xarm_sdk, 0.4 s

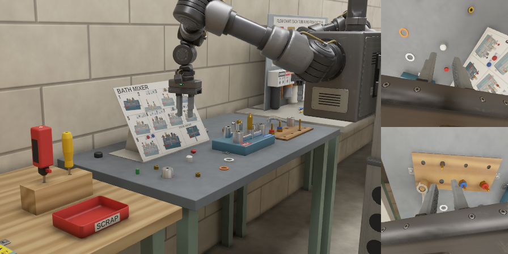R 436 -411 989, 0 -1 -100, -34 94 0, 26. L 508 327 1009, 0 0 -100, 98 21 0, 31. Base. Camera -497 1469 1304, 64 -74 -22, -76 -65 1
right.set_servo_cartesian([436.4, -410.7, 988.7, -179.8, -0.3, -160.3])
right.set_gripper_position(200)
left.set_servo_cartesian([508.5, 327.2, 1009.3, -179.9, 0.1, 102.1])
left.set_gripper_position(243)
base.move(0.0, 0.0, 0.0)

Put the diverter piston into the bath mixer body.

right.set_servo_cartesian([433.2, -418.9, 926.9, -180.0, 0.0, -155.3])
left.set_servo_cartesian([531.3, 414.8, 969.4, -179.6, -0.3, 103.1])
